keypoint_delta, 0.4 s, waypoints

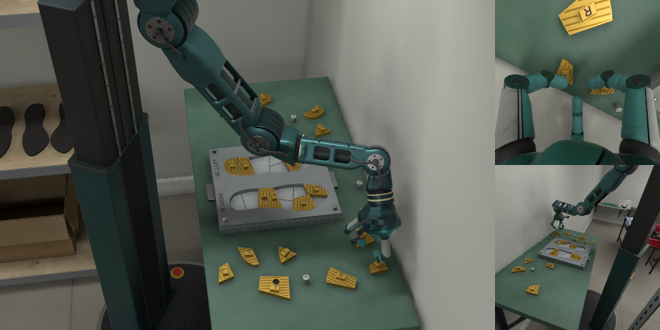R 305 1281 1019, -1 100 0, -24 0 97, 33, tips 0 -25 136, 22 12 136, -22 12 136. Base. Camera 1339, 0 70 71, 100 0 0

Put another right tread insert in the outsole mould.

R515516483516500510493501491t500501500i500500500m500500500 B500500500
